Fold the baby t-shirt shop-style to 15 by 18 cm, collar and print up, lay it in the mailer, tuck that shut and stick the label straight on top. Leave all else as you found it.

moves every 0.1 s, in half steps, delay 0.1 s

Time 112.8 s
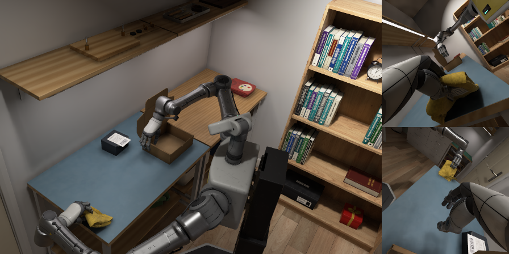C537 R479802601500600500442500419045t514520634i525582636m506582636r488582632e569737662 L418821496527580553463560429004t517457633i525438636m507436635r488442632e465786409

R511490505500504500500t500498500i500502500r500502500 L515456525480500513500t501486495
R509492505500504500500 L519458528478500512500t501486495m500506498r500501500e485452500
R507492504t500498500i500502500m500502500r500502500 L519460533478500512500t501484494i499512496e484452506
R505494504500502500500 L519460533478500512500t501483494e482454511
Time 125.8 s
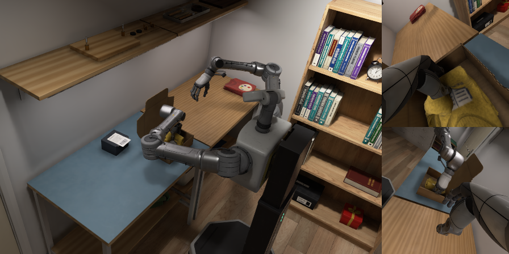C537 R544787708499600500425499434057t513514634i525588636m507588636r488588632e647736712 L508834660490598485445482418003t517459634i525440636m507438636r488446631e482772562

Lt502481493
Lt502481493
Lt502481493
Lt502481493
Lt502481493
Lt502481493
Lt502481493
Lt502481493
Lt502481493
Lt502481493
Lt502481493
Lt502481493
Lt502481493
Lt502481493
Lt502481493
Lt502481493
Lt502481493
Lt502481493
Lt502481493
Lt502481493
Lt502481493
Lt502481493
Lt502481493
L497500495499500502500t502481493
L496500493494500505500t502481493
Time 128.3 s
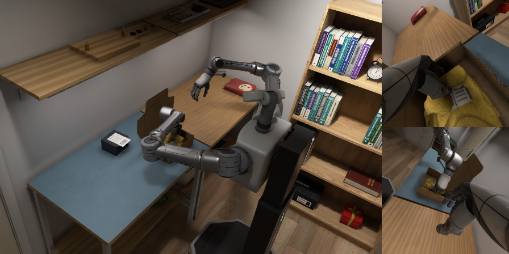C537 R544787708499600500425499434057t513514634i525588636m507588636r488588632e647736712 L508836660491599487445484418003t517459634i525440636m507438636r488446631e482774561

L495500490492500506500t502481493
L495502490492500506500t502481493
L495502488492500506500t502481493
L495500488492500506500t502481493
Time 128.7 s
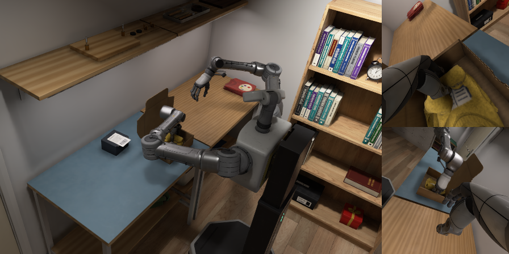C537 R544787708499600500425499434057t513514634i525588636m507588636r488588632e647736712 L507836658487597481446477419003t517459634i525440636m507438636r488446631e483772563

L497500491489500507500t502481493
L496500493487500509500t502481493
L498500493486500511500t502481493
L497500491486500511500t502481493
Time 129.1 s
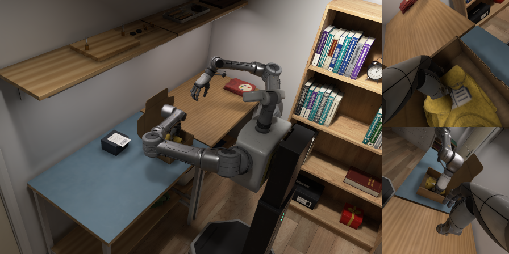C537 R544787708499600500425499434057t513514634i525588636m507588636r488588632e647736712 L506837656482595473448468421004t517459634i525440636m507438636r488446631e484769566

L497498491485500510500t502481493
L498500491485500510500t502481493
L499498496489500507500t502481493
Lt502481493
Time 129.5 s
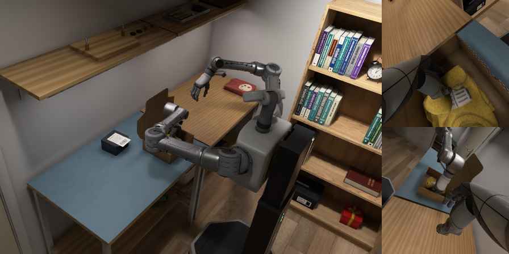C537 R544787708499600500425500434057t513514634i525588636m507588636r488588632e647736712 L505837655476590464450457425004t517459634i525440636m507438636r488446631e486767570

Lt502481493
Lt502481493
Lt502481493
Lt502481493
Lt502481493
Lt502481493
Lt502484494i498510496m499505497r500499500
Lt500494497i499503498m500501498r500494500
Lt499503499i500496499m500497499r500489500
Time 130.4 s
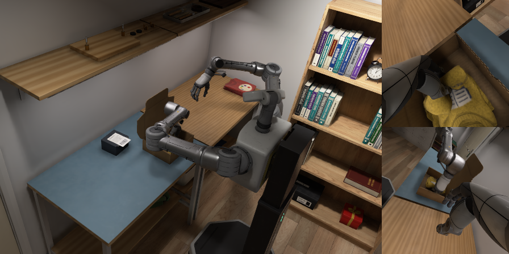C537 R544787708499600500425499434057t513514634i525588636m507588636r488588632e647736712 L505837655475589462451455426004t517459634i525440636m506438635r488446631e486766571

Lt499506500i500494500m500496500r500489500
Lt499506501i500494500m500496501
Li500498500m500499501r500498500
L501498496505500497500t499503500i500497500m500497500r500497500
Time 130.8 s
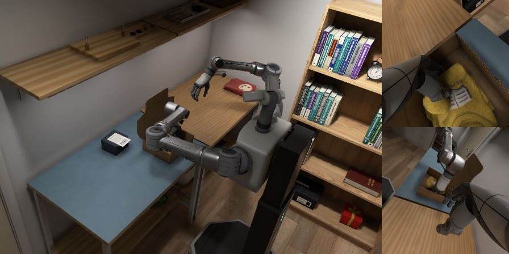C537 R544787708499600500425499434057t513514634i525588636m507588636r488588632e647736712 L505837655475589462451455426015t516465635i525434635m506434635r488434631e486766571

L501496498512500493500t500499500i500501500m500501500r500500501
L502494501515500490500t500502500i500498500m500497500r500497500
L504492501516500488500t500500499i499500500m500501500r500499500
L505492504518500489500t499503500i500496500m500496500r500496500
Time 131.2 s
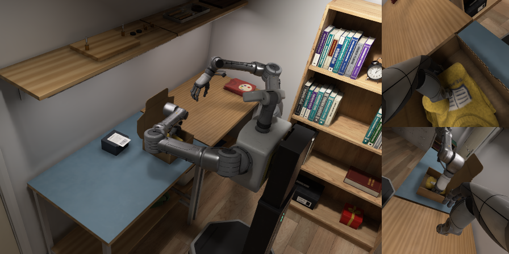C537 R544787708499600500425499434057t513514634i525588636m507588636r488588632e647736712 L505836655480593470449464422018t516466635i525433635m506432636r488432631e484769566

L505492504518500489500t500501500i500498500m500499500r500499500
L504490501519500487500t499503500i500497500m500497500r500497500
L502490499521500485500t500501500i500499500m500499500r500499500e487516465
L501488498524500484500t499503500i500497500m500497500r500497500
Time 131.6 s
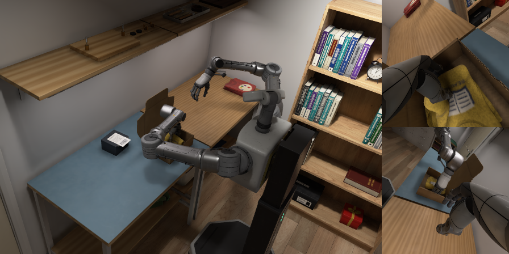C537 R544787708499600500425499434057t513514634i525588636m507588636r488588632e647736712 L506835657488598483446479419023t515469634i525429635m507430636r488429631e481772559

L501486498524500484500t500501500i500499500m500499500r500499500
L501486498524500484500t499503500i500497500m500497500r500497500
L501486498524500484500t500501500i500499500m500499500r500499500
L501488498524500484500t500503500i500497500m500497500r500497500
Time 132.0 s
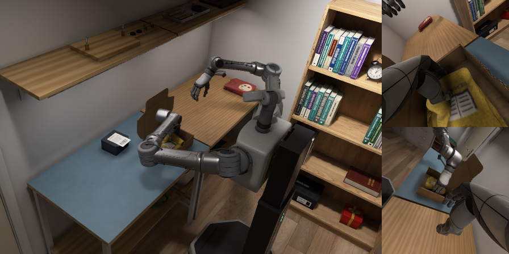C537 R544787708499600500425499434057t513514634i525588636m507588636r488588632e647736712 L507832658498600498445497417027t515471634i525428635m507428636r488427631e480776552

L501488498524500484500t500501500i500499500m500499500r500499500
L502490499524500482500t499503500i500498500m500497500r500497500
L504492499524500482500t500501500m500499500r500499500
L504494499526500483500t499503500i500497500m500497500r500497500
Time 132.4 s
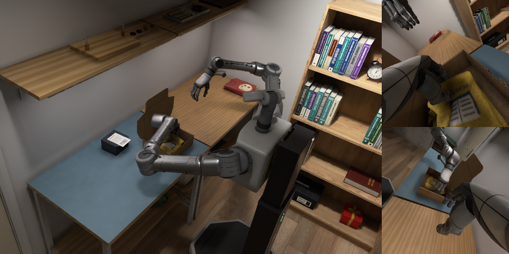C537 R544787708499600500425499434057t513514634i525588636m507588636r488588632e647736712 L508830659510598515446518418031t515473634i525425635m507425636r488425631e479783544

L504494501526500483500t500501500i500499500m500499500r500499500
L503494503524500484500t500503500i500498500m500497500r500497500
L503494503524500484500t500501500m500499500r500499500
L507496506521500485500t499503500i500497500m500497500r500497500
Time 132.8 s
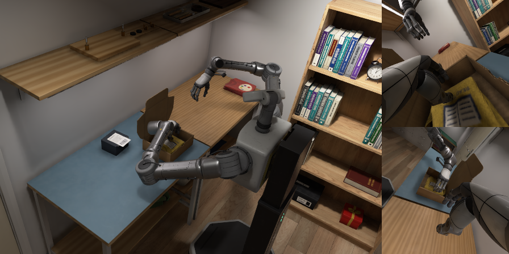C537 R544787708499600500425499434057t513514634i525588636m507588636r488588632e647736712 L509829660522592533449539424036t514475634i525423635m507423636r488422632e481792538

L510496509515500490500t500501500i500498500m500499500r500499500
L512494514510500495500t500503500i500498500m500498500r500498500
L514496517507500496500t500501500
L512496514508500494500t499503500i500498500m500497500r500497500
